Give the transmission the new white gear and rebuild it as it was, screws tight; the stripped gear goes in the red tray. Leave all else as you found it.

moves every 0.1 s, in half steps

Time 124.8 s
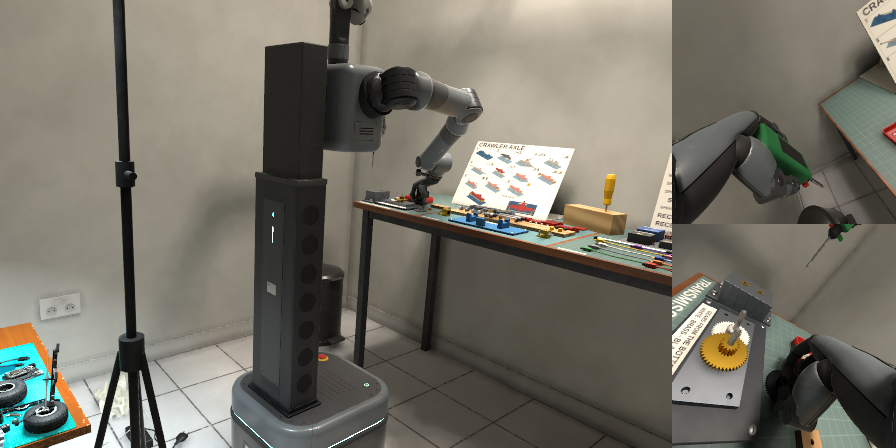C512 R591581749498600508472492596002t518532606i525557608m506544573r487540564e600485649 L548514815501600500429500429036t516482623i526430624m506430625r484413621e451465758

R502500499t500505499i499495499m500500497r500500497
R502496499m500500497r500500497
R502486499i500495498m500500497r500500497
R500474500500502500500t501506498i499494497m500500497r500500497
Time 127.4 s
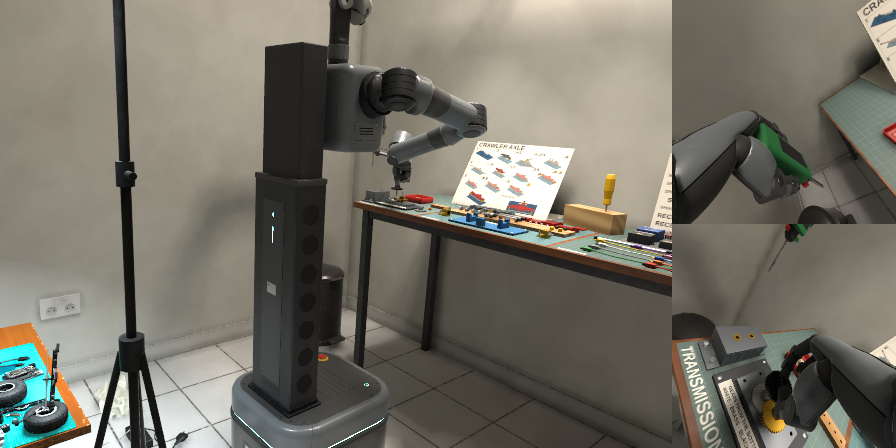C512 R568565743503600508532492594002t517532607i525557609m506545564r486543556e604496640 L548514815501600500429500429036t516482623i526430624m506430625r484413621e451465758

hold
R499504498
hold
hold
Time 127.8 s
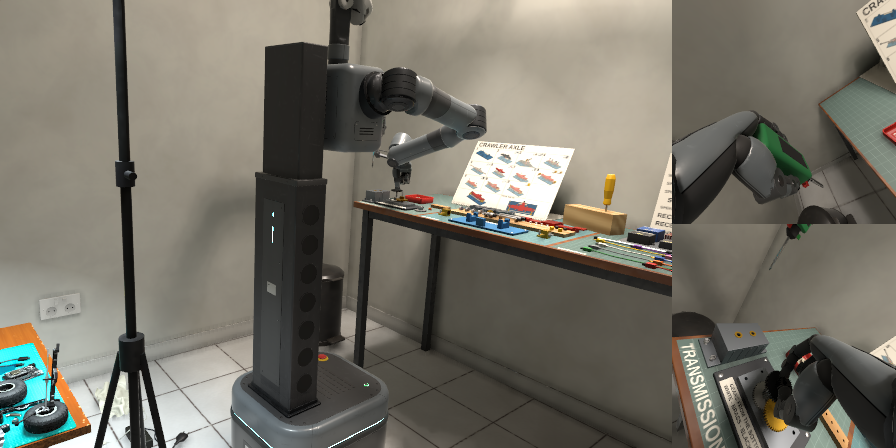C512 R568567743503600508532492594002t517532607i525557609m506545564r486543556e603497640 L548514815501600500429500429036t516482623i526430624m506430625r484413621e451465758

R500504500
R500512500
R499520498e495508504
R499524498e495506504
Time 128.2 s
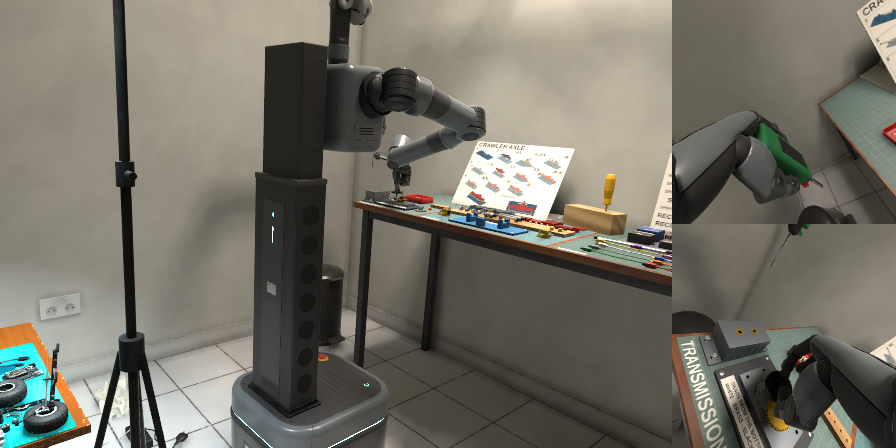C512 R568569743503600508532492594002t517532607i525557609m506545564r486543556e603498640 L548514815501600500429500429036t516482623i526430624m506430625r484413621e451465758

R499520498e495508504
R499516498
R499508498
hold
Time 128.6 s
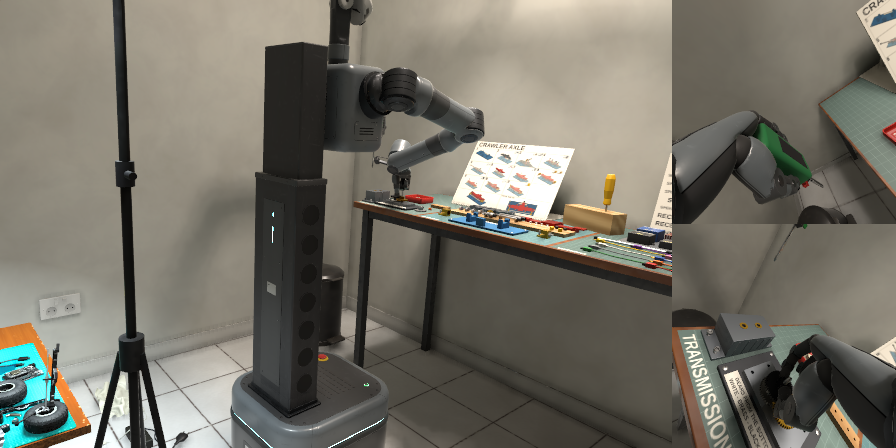C512 R568573743503600508532492594002t517532607i525557609m506545564r486543556e602500640 L548514815500600500429500429036t516482623i526430624m506430625r484413621e451465758

hold
Rt501503499i500497499 L497496500
Rt500499500i500499500
R500498500i500501500
R500496500t500498500i500502500
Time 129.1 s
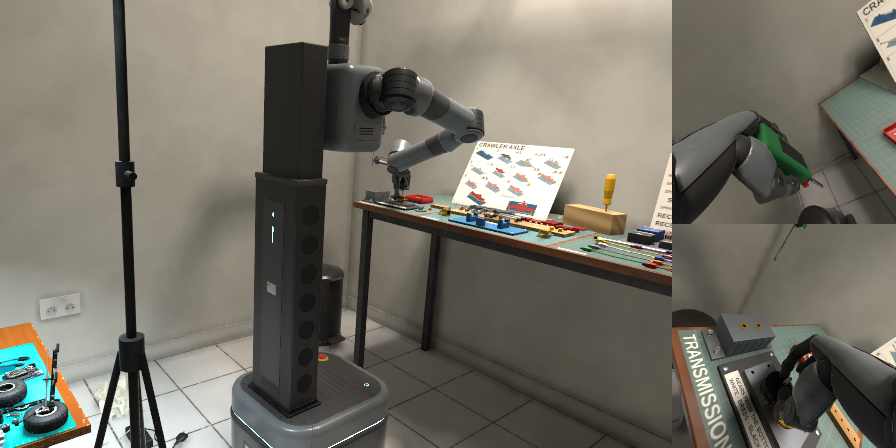C512 R568573743503600508532492594004t517531607i525558610m506545564r486543556e602500640 L548514815501600500429500429036t516482623i526430624m506430625r484413621e451465758

Rt500498500i500502500 L502496499
R500490497t500497500i500503500
R500468497t501495500i501507499m500499504r500498504
R505448496t501497500m500500506r500499505 L500498497
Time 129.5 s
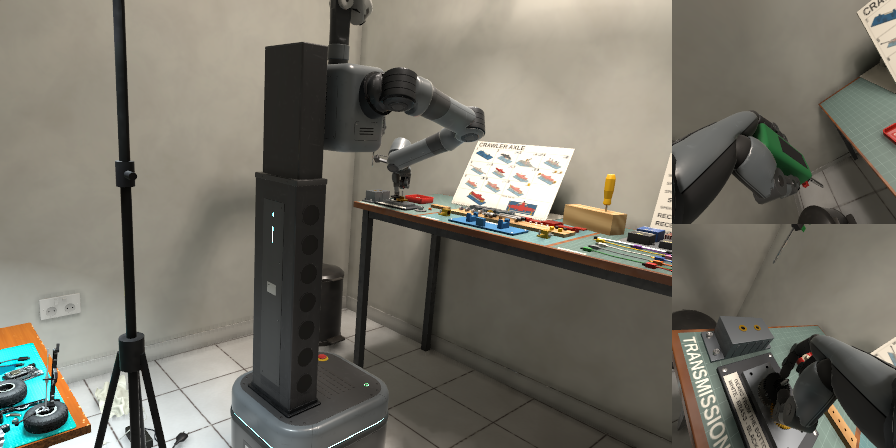C512 R568570743503600508532492594009t517528607i525562609m506544565r486543557e603498640 L548514815501600500429500429036t516482623i526430624m506430625r484413621e451465758

R532450485m500500506r500499505
R559466468497500500500m500500506r500499505e530464458
R577488459m500500505r500499505e532468447
R583508457498500501500m500500504r500499504e526482443
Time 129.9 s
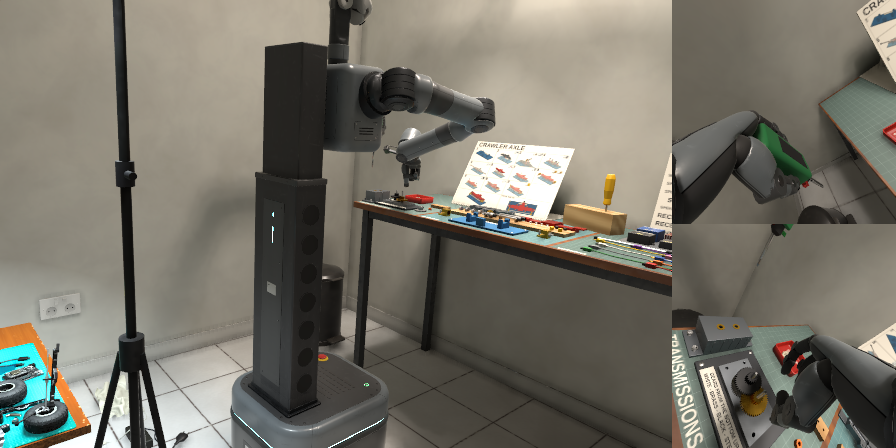C512 R579562738503600507532492594012t517526607i526566609m506544573r487541564e608491632 L548514815501600500429500429036t516482623i526430624m506430625r484413621e451465758

R582520455e521494443
R579528458498500501500e516496446
R572540463497500500500
R562550468497500500500
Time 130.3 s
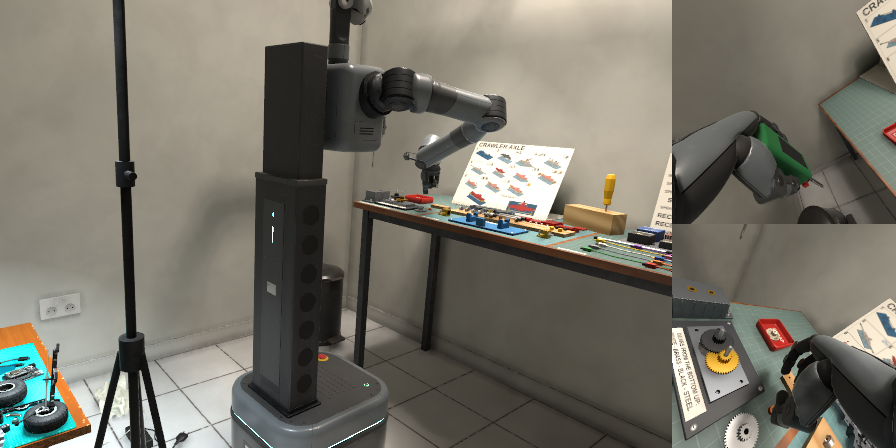C512 R594567729502600506532493594012t517526607i526566609m506544575r487540566e612491621 L548514815501600500429500429036t516482623i526430624m506430625r484413621e451465758

R536536481 L497496500
R512516493
R500502500
R497500500 L499498498
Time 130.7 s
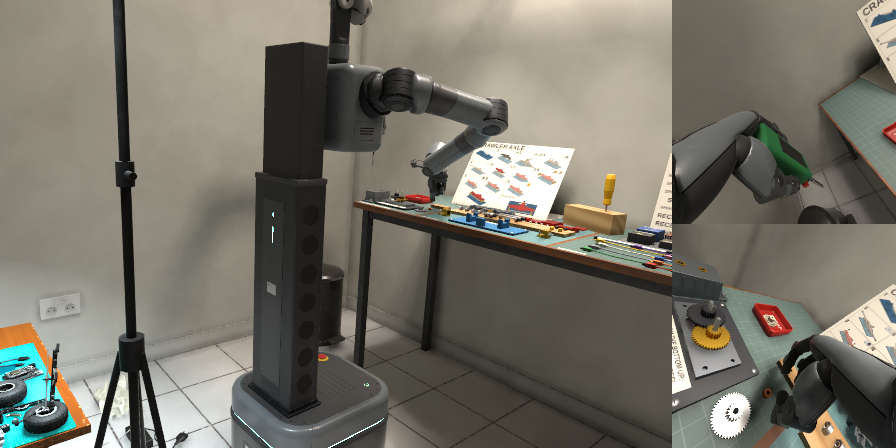C512 R601573726502600505532494595012t517526607i526566609m506544575r487540566e612493618 L548514815501600500429500429036t516482623i526430624m506430625r484413621e451465758

hold
hold
R499510498 L502496499
R498520497
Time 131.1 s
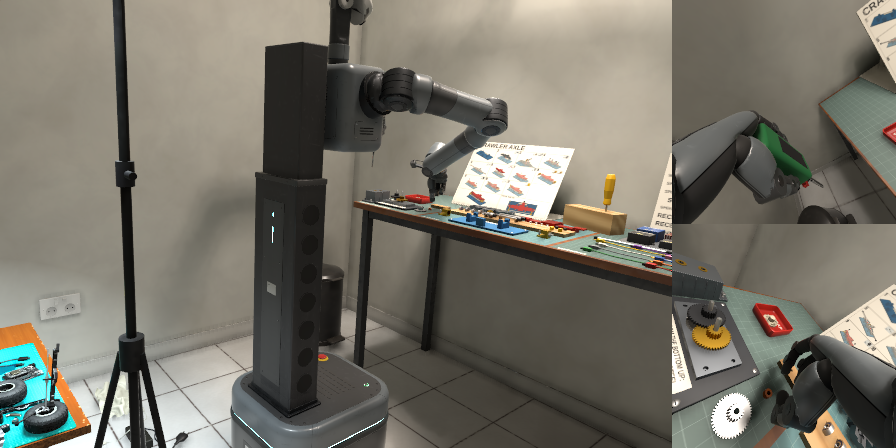C512 R600574726502600505532494594012t517526607i526566609m506544575r487540566e612493619 L548514815500600500429500429036t516482623i526430624m506430625r484413621e451465758

R496532495
R498536497501500502500
R500534497
R500524500
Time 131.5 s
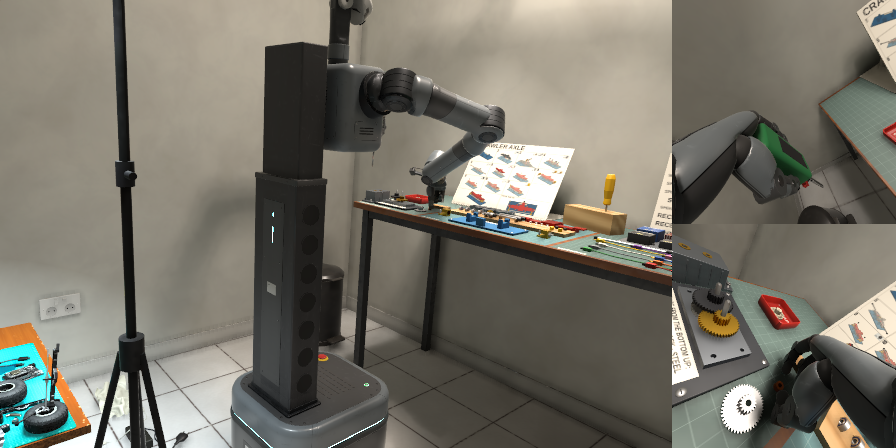C512 R600581725502600505532494594012t517526607i526566609m506544575r487540566e610499619 L548514815501600500429500429036t516482623i526430624m506430625r484413621e451465758

R500514500
hold
hold
Rt500500501
Rt500502501i500498500 L502498499
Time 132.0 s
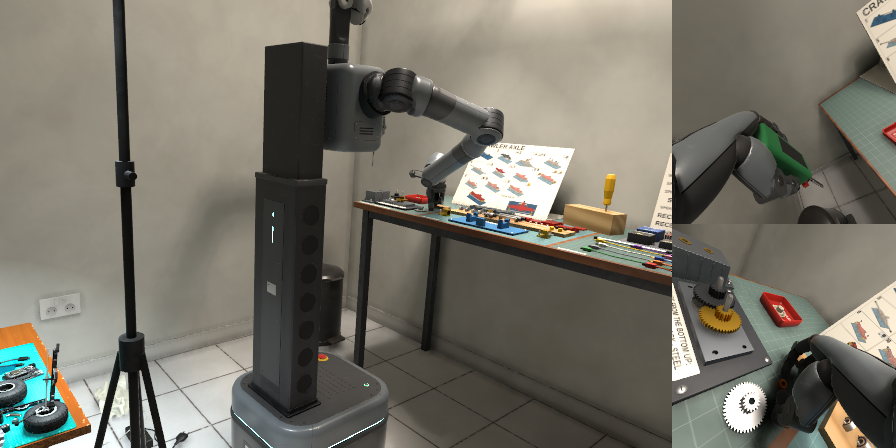C512 R600583726502600505532494595012t517527607i526566609m506544575r487540566e610500619 L548514815501600500429500429036t516482623i526430624m506430625r484413621e451465758

R500504500t500504501i500496501 L500498500
R500506500i500496500
Rt500503500i499495500
Ri499495500 L500498500
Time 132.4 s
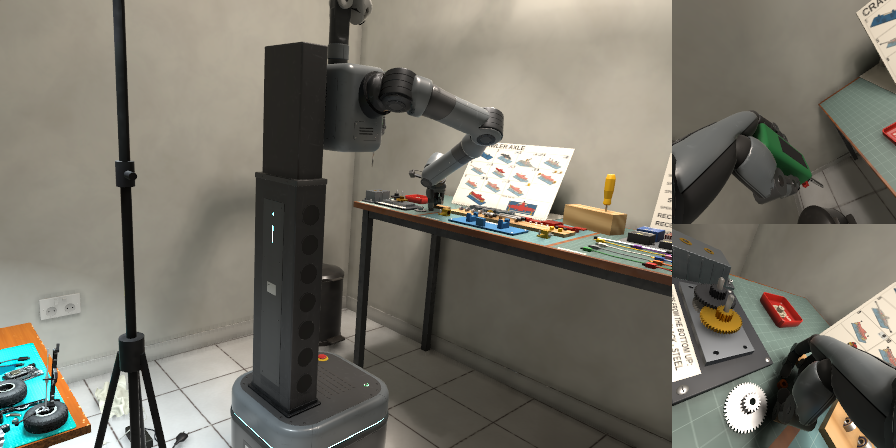C512 R599583726502600505532494595006t517530607i525561609m506544575r487540566e610500619 L548514815501600500429500429036t516482623i526430624m506430625r484413621e451465758

Rt500502501i499495500
Rt500502501i499495500
Rt500503501i499495500
Rt500499500i500499499
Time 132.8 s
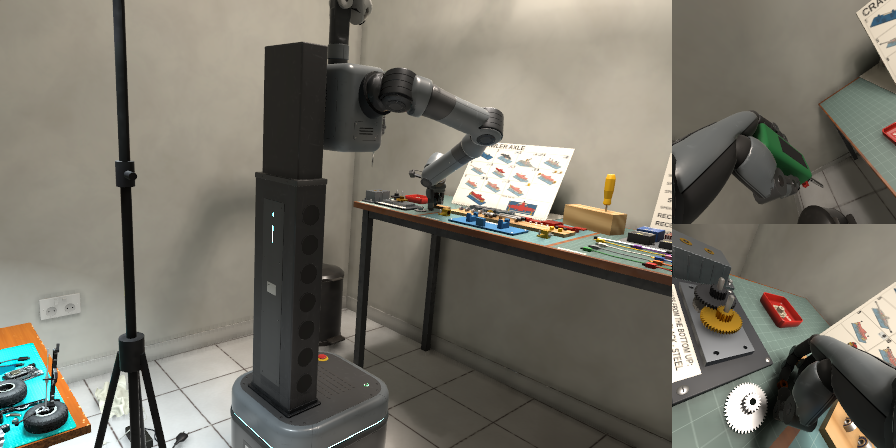C512 R599583726502600505532494595002t517531607i525556610m506544575r487540566e610500619 L548514815501600500429500429036t516482623i526430624m506430625r484413621e451465758

Rt501501499i500498498m500500499r500500499
Rm500500497r500500497
R503504498t501503500i500497499 L502498499
Rm500500497r500500497
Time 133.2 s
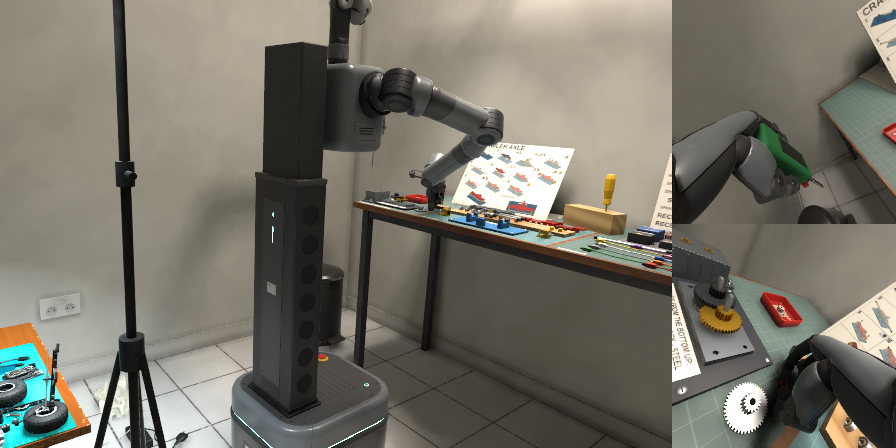C512 R600583726502600506532494595002t517531606i525555609m506544572r487540563e610500619 L548514815501600500429500429036t516482623i526430624m506430625r484413621e451465758

Rm500500497r500500497
Rm500500497
Rm500500497r500501498
hold
hold
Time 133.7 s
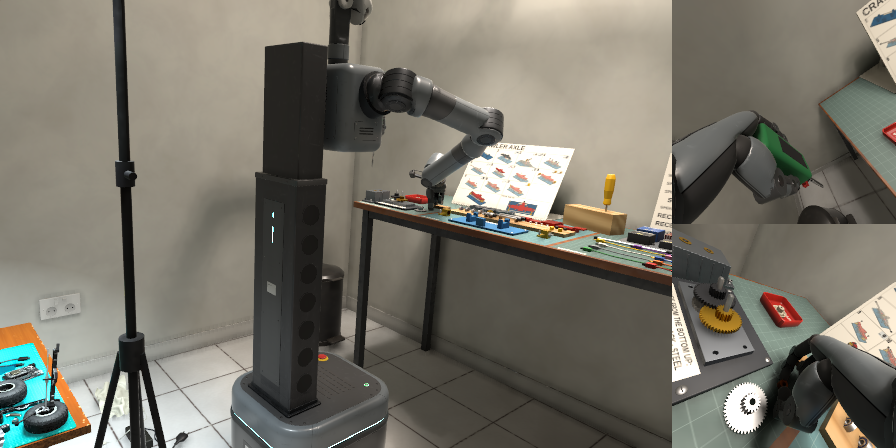C512 R600583726502600506532494595002t517531606i525555609m506544568r487541560e610500619 L548514815501600500429500429036t516482623i526430624m506430625r484413621e451465758

R502500499
R502496499
R502490499
R502484499t500504500i500496499m500500499r500500499e505482503 L502496499
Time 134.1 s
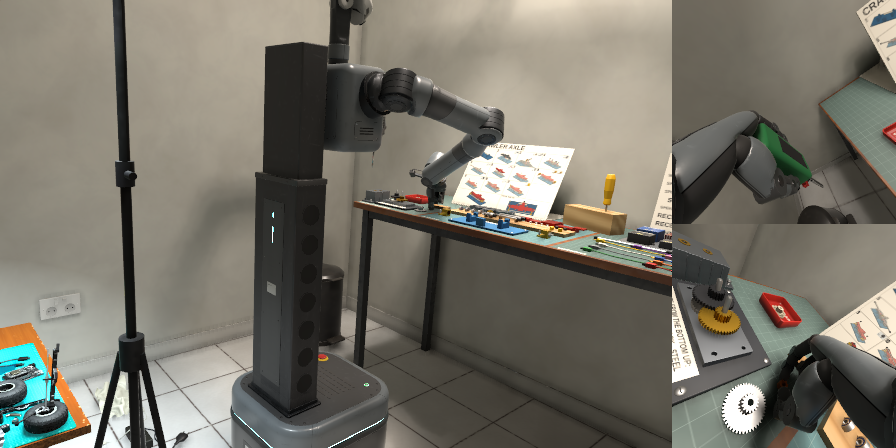C512 R600582726502600505532494594002t517531607i525555609m506544568r487541560e610500619 L548514815500600500429500429036t516482623i526430624m506430625r484413621e451465758

R497478500e505480503
R476460512
R452442526
R433440535497500500500
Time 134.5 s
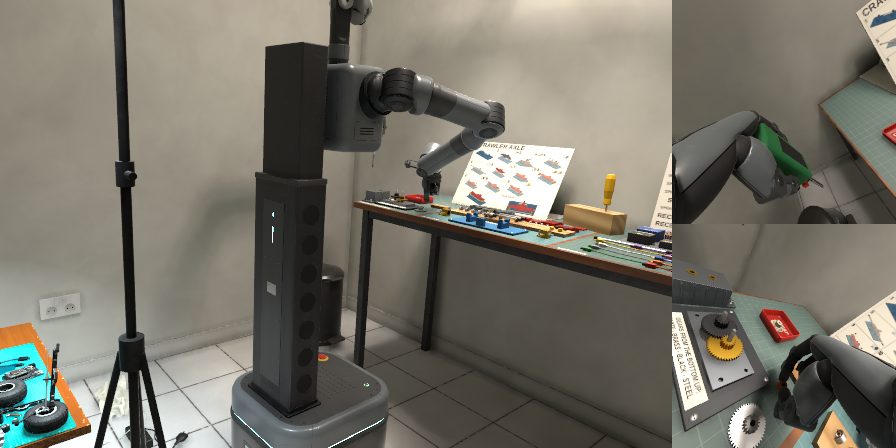C512 R593572729502600506532494594001t516532608i525555610m506544567r487541559e611495621 L548514815500600500429500429036t516482623i526430624m506430625r484413621e451465758

R424448540 L496498501
R421456542e485486555
R420464544e481488559
R421482542e473502562
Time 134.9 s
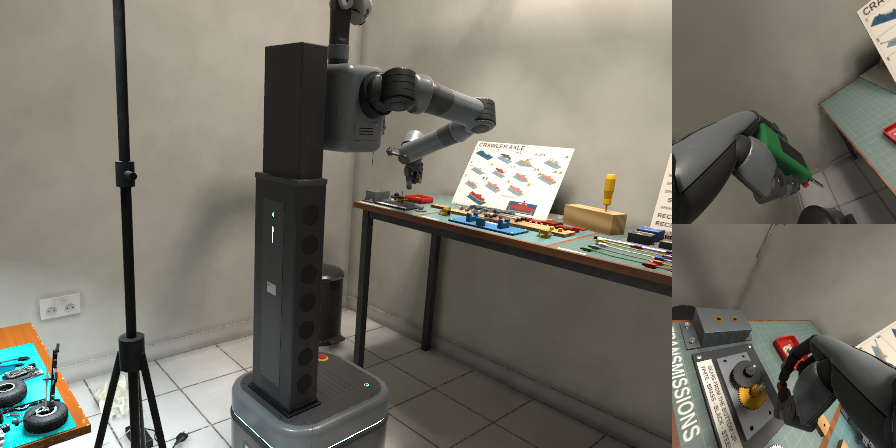C512 R577564739502600504532495595001t516532608i525555610m506544567r487541559e608492633 L548514815501600500429500429036t516482623i526430624m506430625r484413621e451465758

R426498539e468514559 L502496499
R455506523 L502496499
R483506508
R500506497
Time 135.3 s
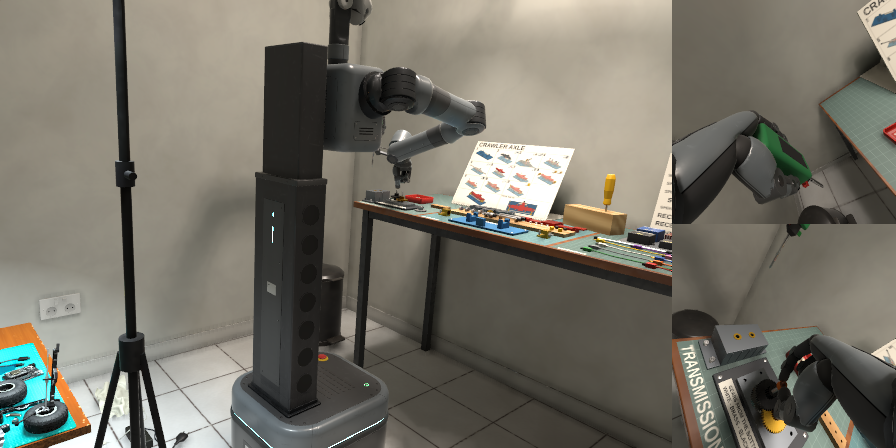C512 R568565744502600504532495595001t516532608i525555610m506544567r487541559e603494641 L548514815501600500429500429036t516482623i526430624m506430625r484413621e451465758

hold
hold
L499498498
hold
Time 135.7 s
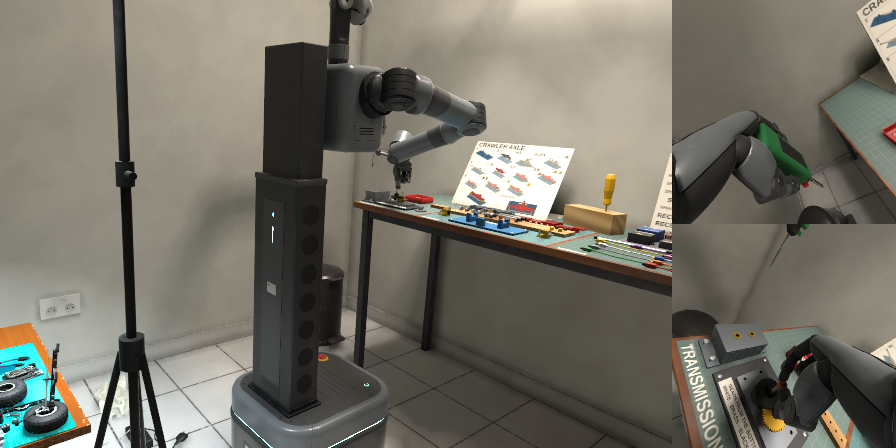C512 R569565743502600504532495594001t516532608i525555610m506544567r487541559e603495641 L548514815501600500429500429036t516482623i526430624m506430625r484413621e451465758

R498502501
R498504501502500499500
R497510502 L499496498
R497514500
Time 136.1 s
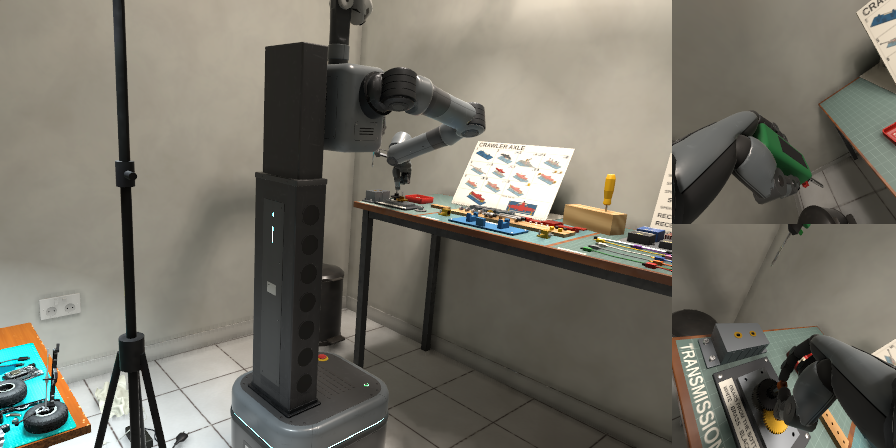C512 R569567744503600505532495594001t516532608i525555610m506544567r487541559e603496641 L548514815501600500429500429036t516482623i526430624m506430625r484413621e451465758

R499510498
hold
hold
hold
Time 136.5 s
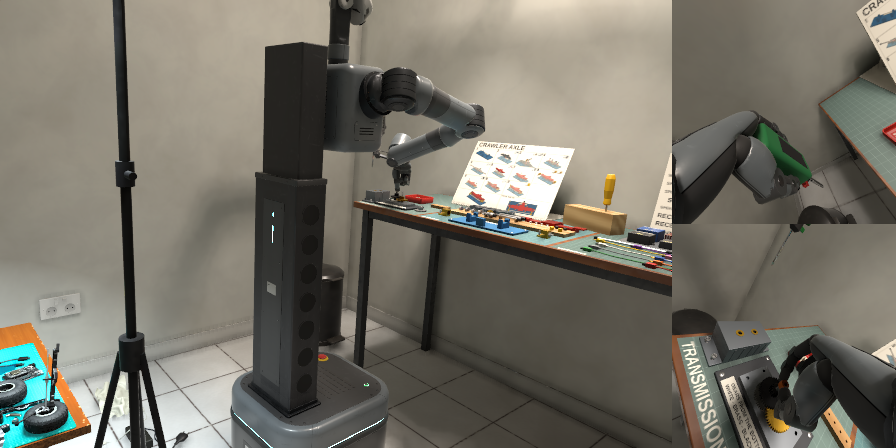C512 R568568744502600505532495594001t516532608i525554609m506544567r487541559e603496641 L548514815501600500429500429036t516482623i526430624m506430625r484413621e451465758

R500508500
R500514500
R500512500
hold
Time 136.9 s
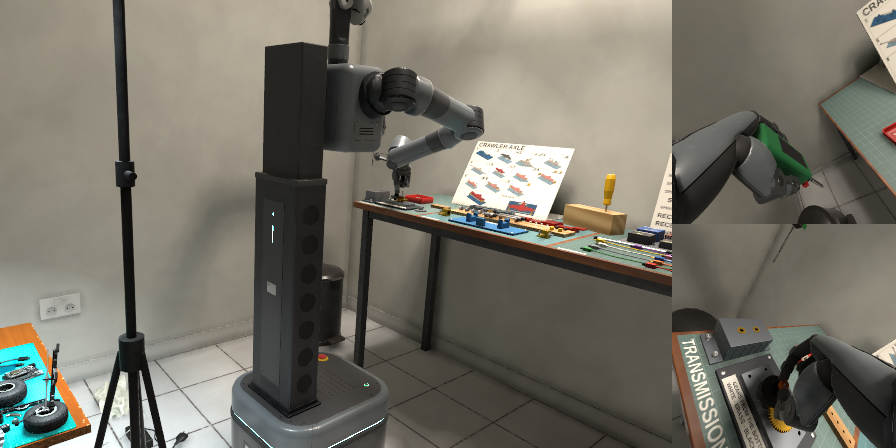C512 R568570744503600505532494594001t516531608i525554609m506544567r487541559e602498641 L548514815501600500429500429036t516482623i526430624m506430625r484413621e451465758

L500498500
hold
Rt502503498i500499499 L502498499
R502500499t501501500i500499500
Rt500499500i500501500
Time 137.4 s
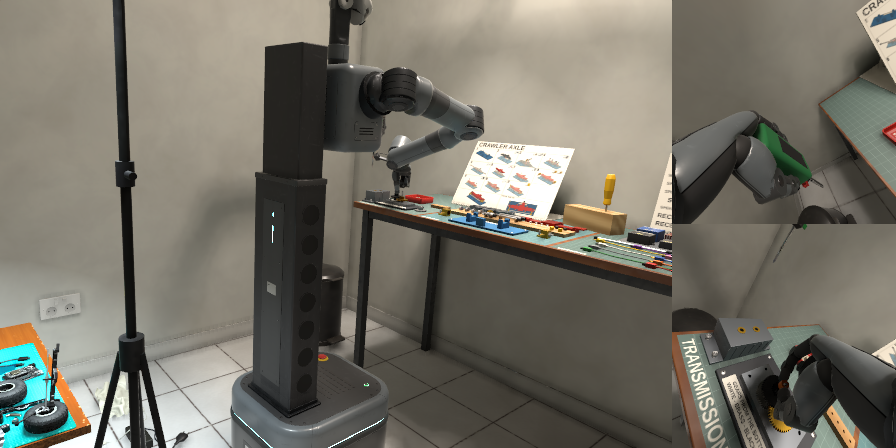C512 R568570744503600505532494594002t517531608i525554609m506544567r487541559e602498641 L548514815501600500429500429036t516482623i526430624m506430625r484413621e451465758

Ri500501500
R500498500t499498500i500502500
Rt500497500i500503500
R500494500t500494500i501507500m500500501r500500501
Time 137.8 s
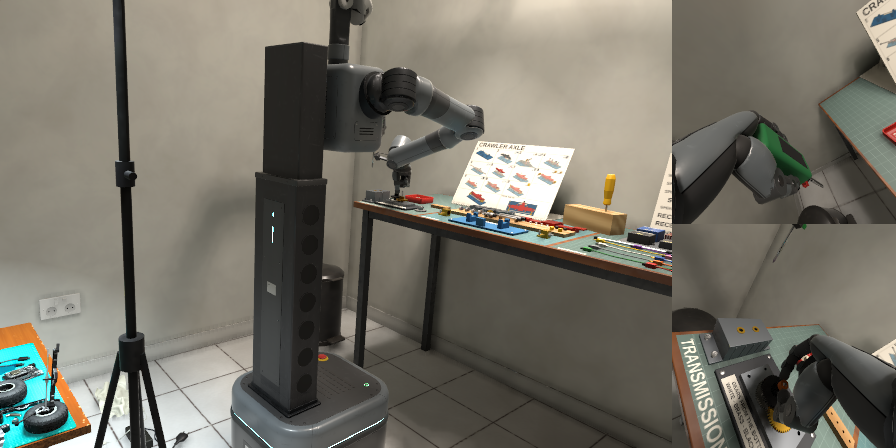C512 R569570744503600505532495594006t516528608i525557609m506544567r487541559e602498641 L548514815501600500429500429036t516482623i526430624m506430625r484413621e451465758

R499484498i501510500m500499504r500499504
R503472495t501498500m500500506r500499505
R518466475t501502500m500500506r500499505
R537468453503500500500e532472451
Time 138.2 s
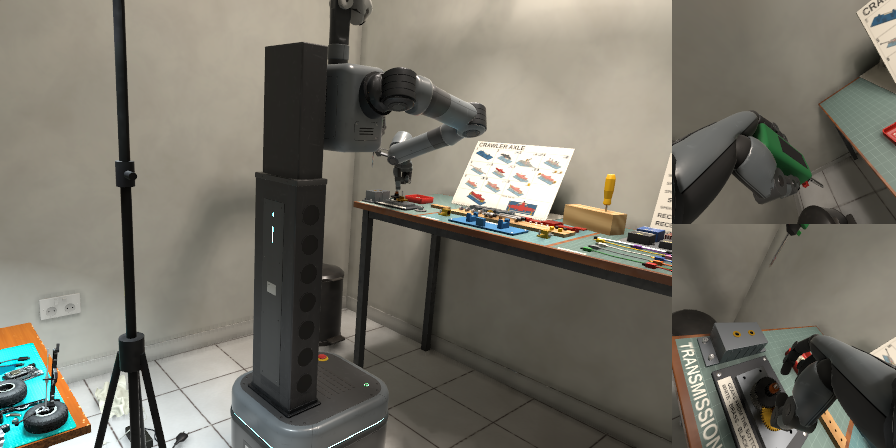C512 R570565742503600505532494594014t517525608i526566609m506544573r487540564e604495639 L548514815501600500429500429036t516482623i526430624m506430625r484413621e451465758

R550484437m500500502r500500502e536476433
R554498433e531486429
R554512433500500500500e525494426
R551522436502500499500e518502429
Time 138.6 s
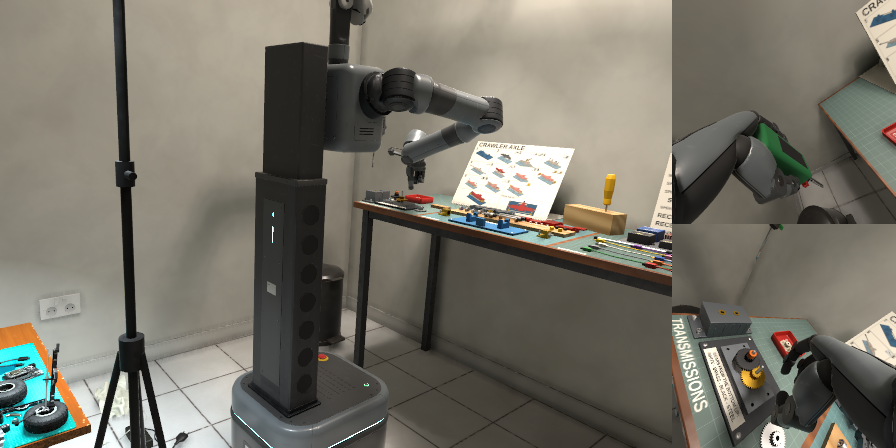C512 R580563730502600507532493594013t517526608i526567609m506544574r487540566e611491624 L548514814501600500429500429036t516482623i526430624m506430625r484413621e451465758

R545536441e511508437
R537544450 L497496500
R523532471
R510516490
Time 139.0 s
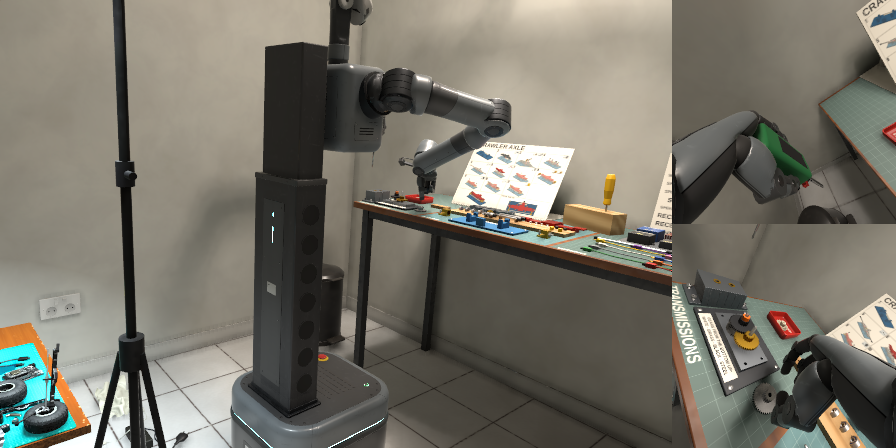C512 R589571718503600507532492594012t517526608i526567609m506544574r487540566e612494613 L548514815501600500429500429036t516482623i526430624m506430625r484413621e451465758

hold
hold
hold
hold
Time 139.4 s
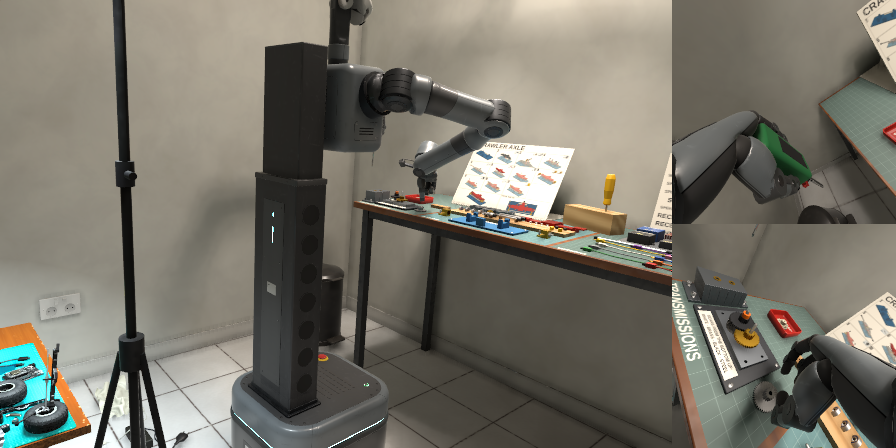C512 R589572718503600507532493594012t517526608i526567609m506544574r487540566e612494613 L548514815501600500429500429036t516482623i526430624m506430625r484413621e451465758

R500508497 L502498499
R499520496502500499500 L502498499
R499532496
R499538496501500502500
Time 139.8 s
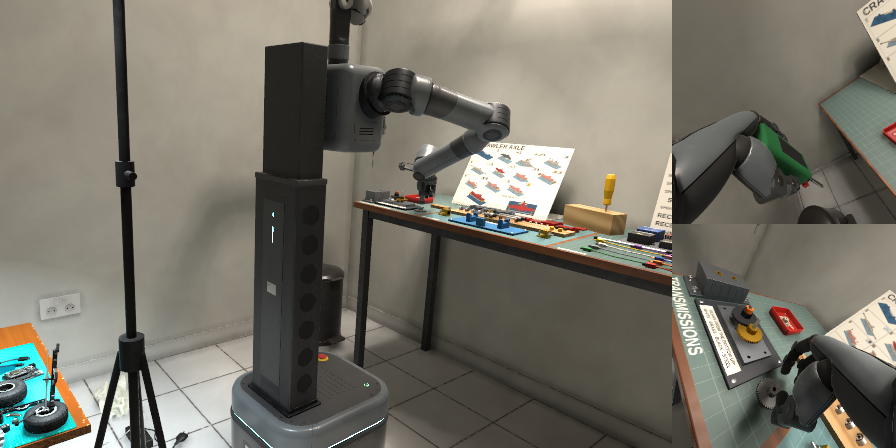C512 R589575718504600507532492594012t517526608i526567609m506544574r487540566e612497612 L548514815501600500429500429036t516482623i526430624m506430625r484413621e451465758

R500532497
R500524497
R500514500
hold
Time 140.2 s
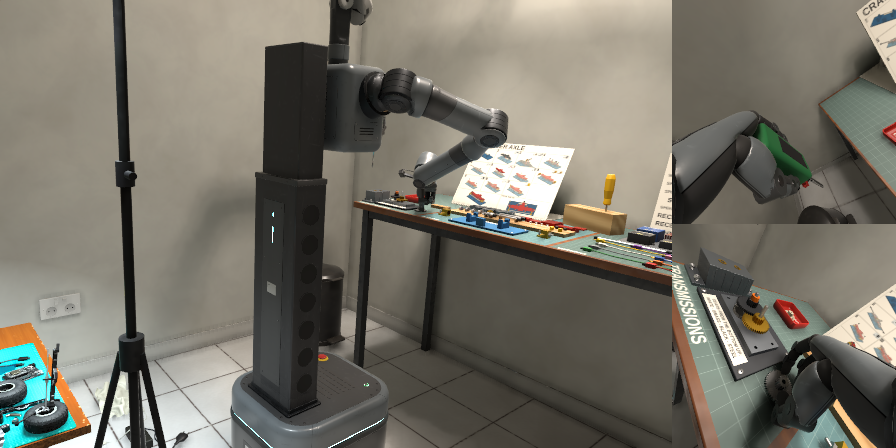C512 R589581717503600508532492594012t517526608i526567609m506544574r487540566e611501612 L548514815501600500429500429036t516482623i526430624m506430625r484413621e451465758

hold
hold
Rt500504500i499494500
hold
R500502500i499494499
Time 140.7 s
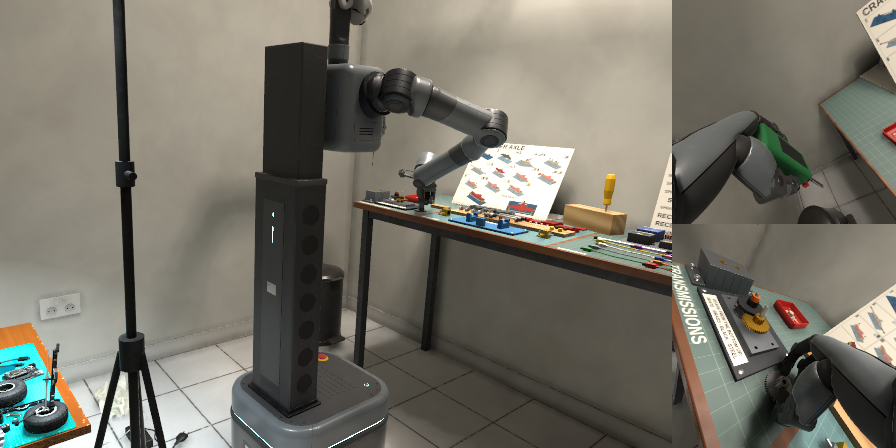C512 R589581717503600508532492594009t517528607i525563610m506544574r487540566e610501612 L548514815501600500429500429036t516482623i526430624m506430625r484413621e451465758

Rt500502500i499494499
R500502500i500499499
Rt500502501 L499496498
R500502497t500503501i500501500
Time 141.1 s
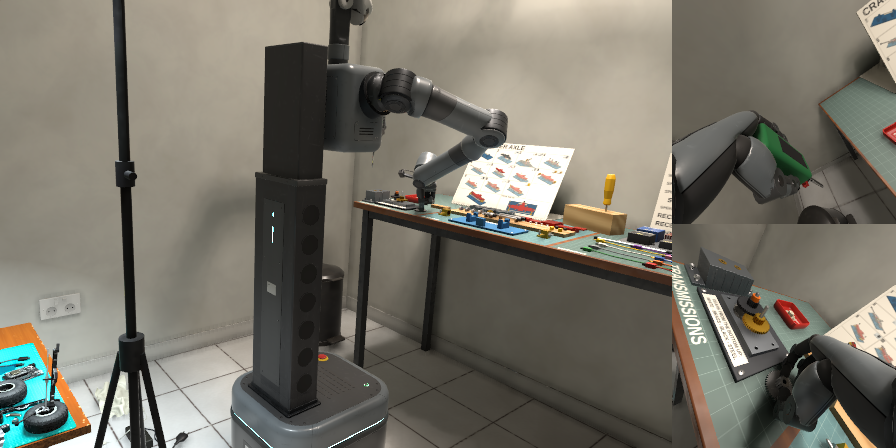C512 R589581718503600508532492594004t517531607i525560609m506544574r487540566e610501613 L548514815501600500429500429036t516482623i526430624m506430625r484413621e451465758

Rt500504500 L502496499
Rt501500500i500498500
Rt501501499i500496498m500500499r500500499
Rt501503498i500493496m500500497r500500497 L500498500
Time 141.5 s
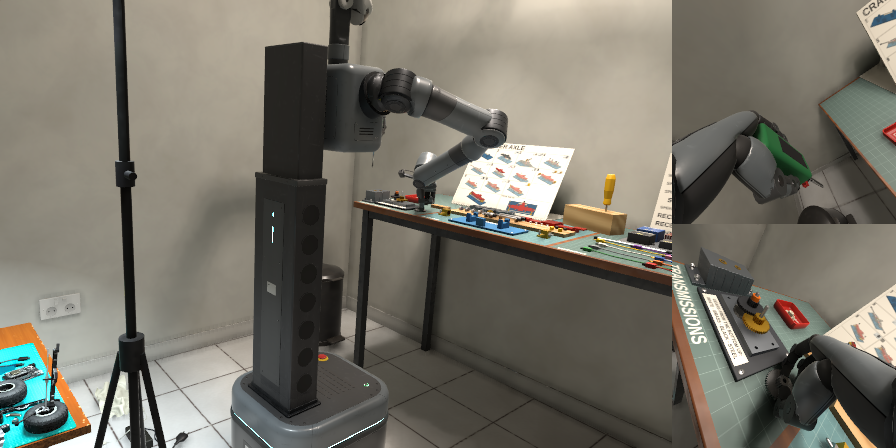C512 R589582718503600508532492594003t517533607i525560609m506544574r487540566e610501612 L548514815501600500429500429036t516482623i526430624m506430625r484413621e451465758

hold
Rt501505499m500500497r500500497
R500498497t501503499i500496498m500500497r500500497
R502490499i500496499m500500497r500500497e502490503
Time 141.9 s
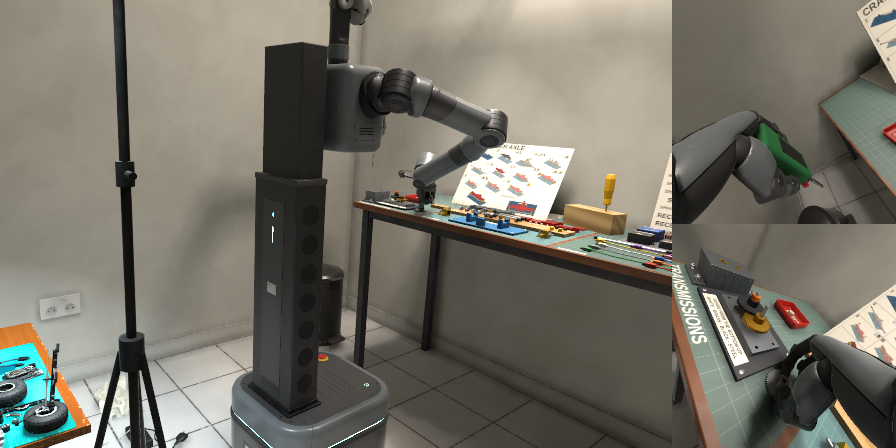C512 R589582717503600508532492594001t517533607i525559608m506544570r487540562e610501612 L548514815501600500429500429036t516482623i526430624m506430625r484413621e451465758

R500480500t500502499i500497499m500500497r500500497e506482501
R490460510t500501500i500498500m500500497r500501498e506476511
R476436527e506466526
R462426546t501502500r500501500
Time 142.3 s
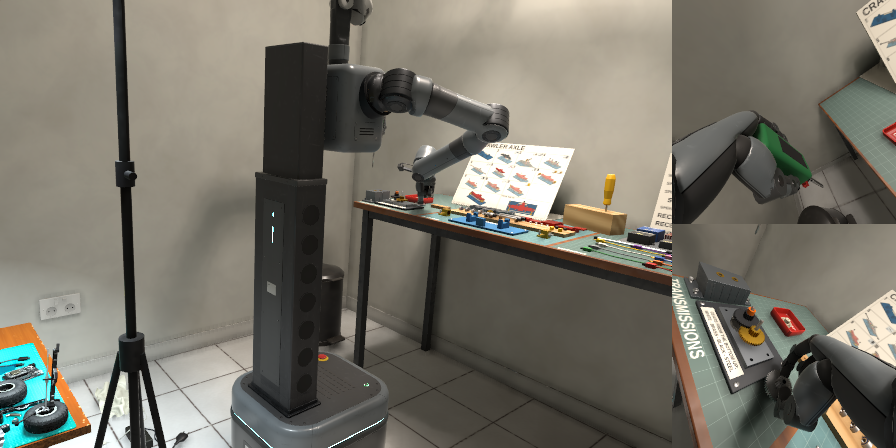C512 R587574720503600508532492594002t517532607i525559609m506544567r487541559e612496615 L548514815500600500429500429036t516482623i526430624m506430625r484413621e451465758

R449432558t501503499i500497498r500501500
R446452567t501504499i500496498m500501499r500501499 L497498500
R444474568t501505498m500501498r500501498e475498581
R456492553i500495498
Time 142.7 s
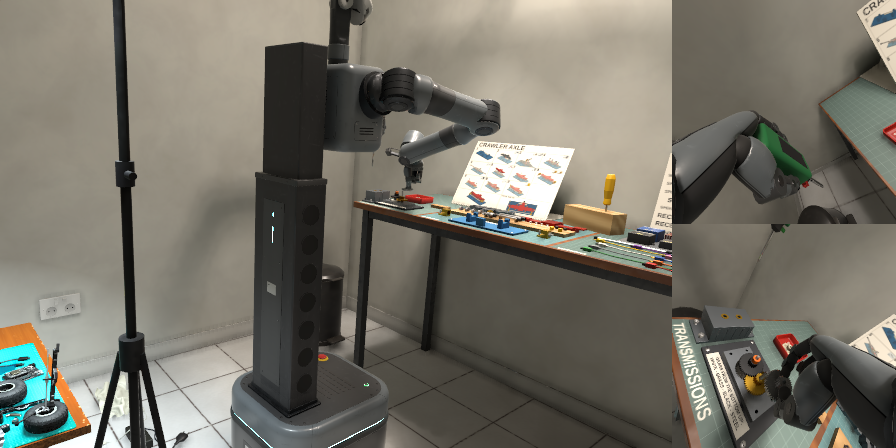C512 R576563734503600507532492594002t517533607i525558609m506545565r487542558e609493629 L548514815500600500429500429036t516482623i526430624m506430625r484413621e451465758

R479502525t501505498m500500498
Rt501506498i499494497 L502496496
R502502496r500500499
hold
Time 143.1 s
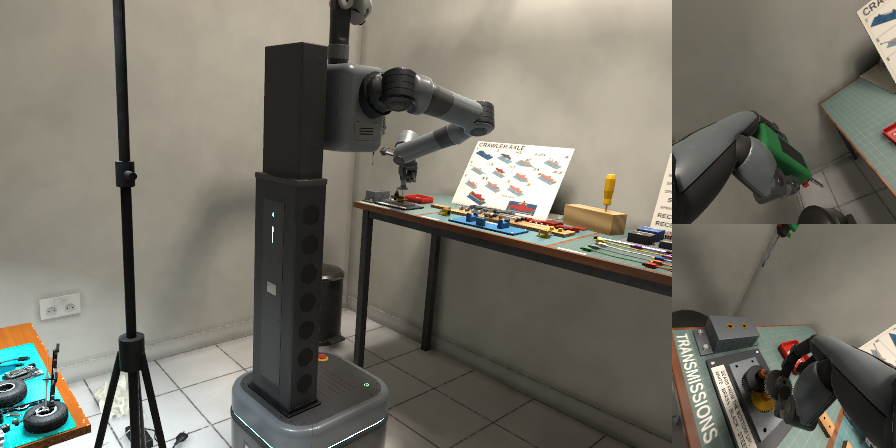C512 R573564737503600508532492594001t516533607i525558609m506545563r486542557e607494633 L548514815501600500429500429036t516482623i526430624m506430625r484413621e451465758

hold
L498498501
hold
R499502498499500498500
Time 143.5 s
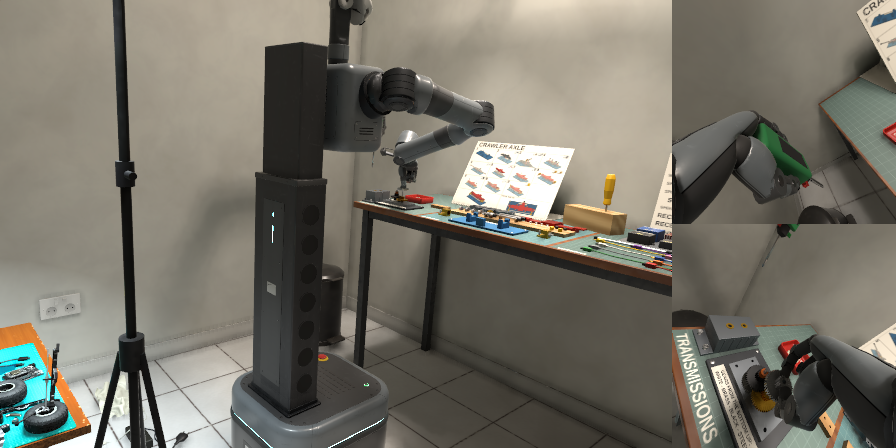C512 R573564737503600508532492594001t516533607i525558609m506545563r486542556e607494633 L548514815501600500429500429036t516482623i526430624m506430625r484413621e451465758

R499506498 L499496498
R500512500
R500512500
R499506498
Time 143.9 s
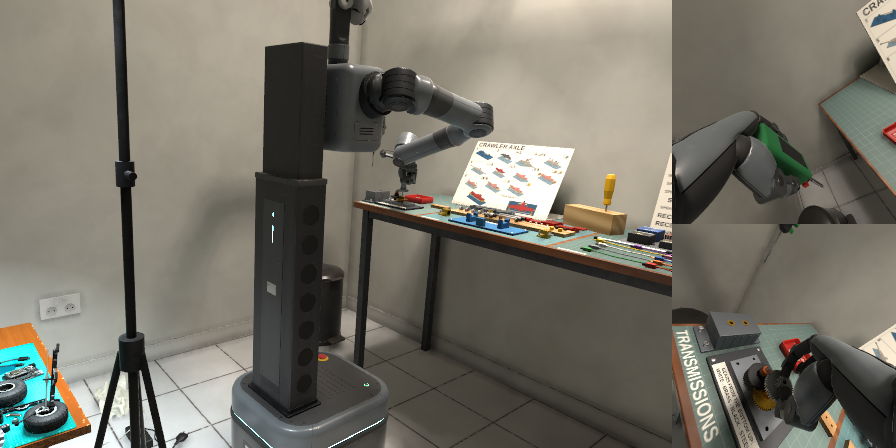C512 R573566737504600507532492594001t516533607i525557608m506545563r486542556e607495634 L548514815501600500429500429036t516482623i526430624m506430625r484413621e451465758

hold
hold
hold
R500506500
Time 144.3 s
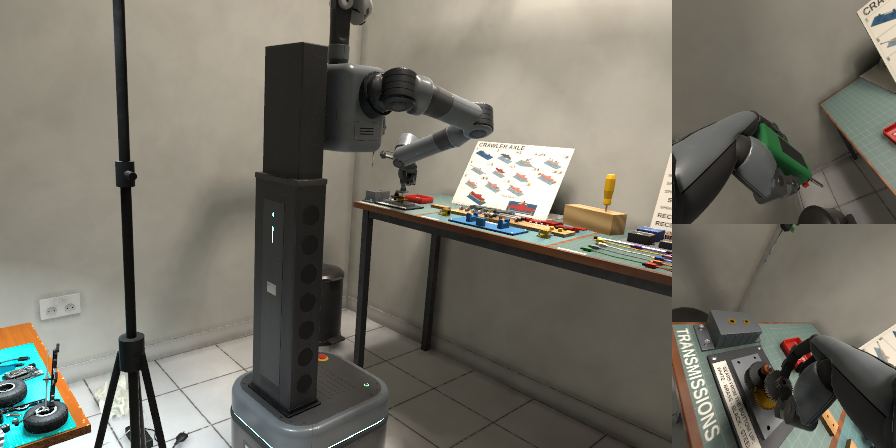C512 R573567737503600507532492594001t516533607i525557608m506545563r486542556e607496634 L548514815500600500429500429036t516482623i526430624m506430625r484413621e451465758

R500514500
R500520500
R500518500
R500512500
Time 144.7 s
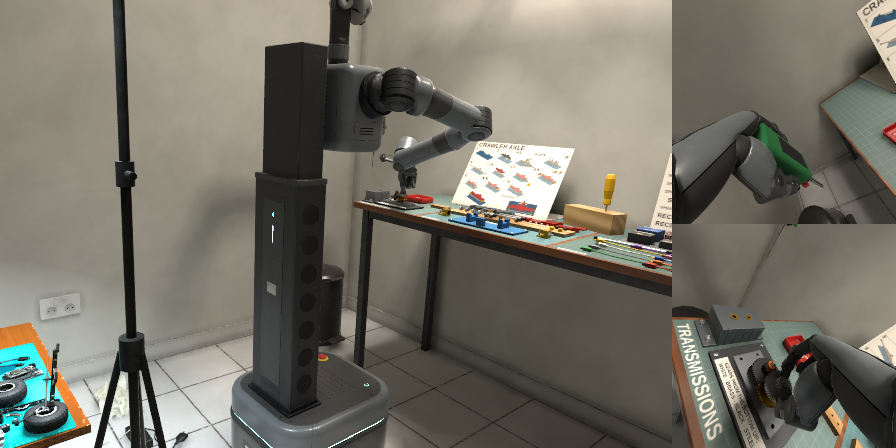C512 R573570737503600507532492594001t516533607i525557608m506545563r486542556e606498634 L548514815501600500429500429036t516482623i526430624m506430625r484413621e451465758

hold
hold
hold
Rt502503499i500497499
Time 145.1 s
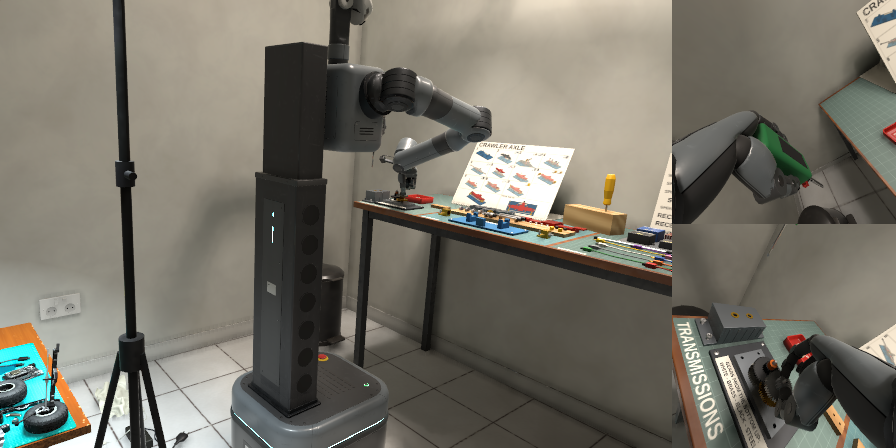C512 R573571737504600507532492594001t516533607i525557608m506545563r486542556e606499634 L548514815501600500429500429036t516482623i526430624m506430625r484413621e451465758

Rt500501500i500499500 L500498497
Rt500499500i500501500
R499500498t500498500i500502500
Rt500498500i500502500 L500496500
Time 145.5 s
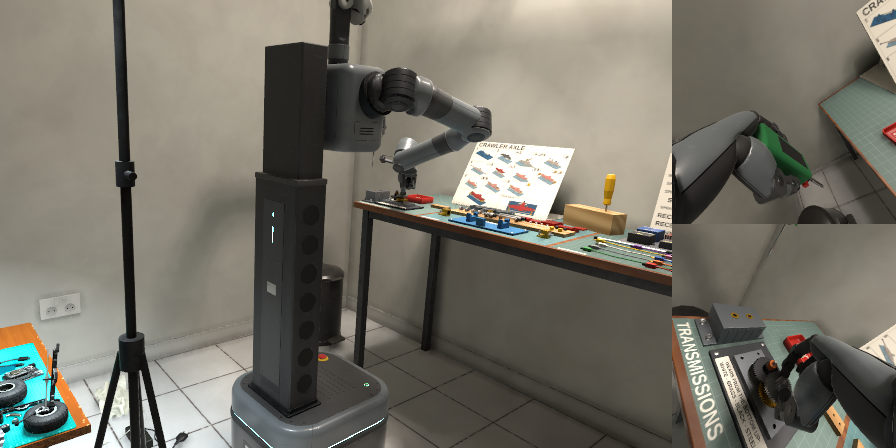C512 R573571737504600507532492594004t515531608i525559609m506545563r486542556e606499634 L548514815501600500429500429036t516482623i526430624m506430625r484413621e451465758

Rt500497500i500503500
Rt501493501i501506500m500499504r500499504
Rm500500506r500498506
Rt502495500i500504500m500500506r500498507
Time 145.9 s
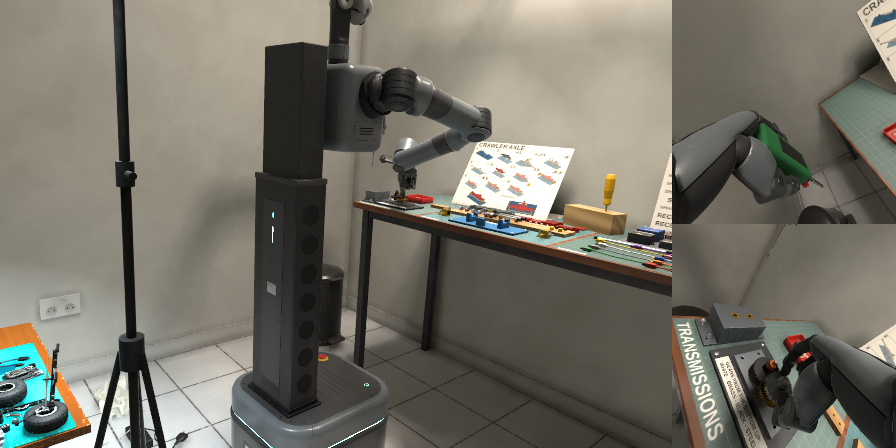C512 R573571737504600507532492594013t516525608i526565609m506544568r487541561e606499634 L548514815501600500429500429036t516482623i526430624m506430625r484413621e451465758

Rt502497500m500500506r500499506
R500492500m500500505
R500476500m500500504r500500502
R502462499t500501500r500500501e507474502
